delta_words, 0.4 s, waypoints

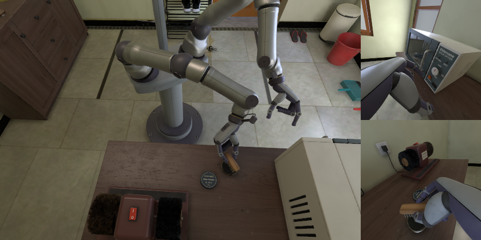R 181 774 272, 24 70 -67, -96 8 -25, 3, tips 16 30 136, 24 68 138, 5 32 79, -11 27 71. L 408 705 417, -27 65 -71, -94 0 35, 51, tips 16 -1 137, 27 -101 138, 5 -37 98, -11 -30 88. Camera 1618, -3 86 51, 100 3 0

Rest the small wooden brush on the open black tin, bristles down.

R right 7 down 15 near 2 ccw 1 close 3t504515496i499483494m500500500r500500500 L right 0 tipaway 0 close 1t500500500i500500500m500500500r500500500
